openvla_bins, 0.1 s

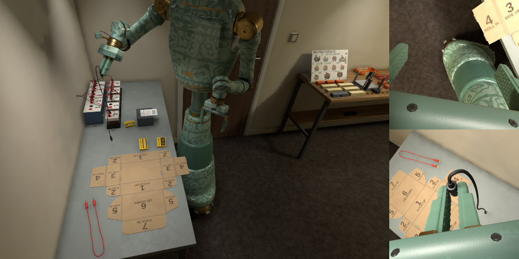R -424 -267 1063, -40 91 2, -84 -38 39, 11. L 88 -23 1158, -16 85 49, -85 -37 37, 110. Base. Camera 1036, 6 -77 -64

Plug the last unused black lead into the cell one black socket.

128 128 128 128 128 128 1 128 128 128 128 128 128 255 123 124 127
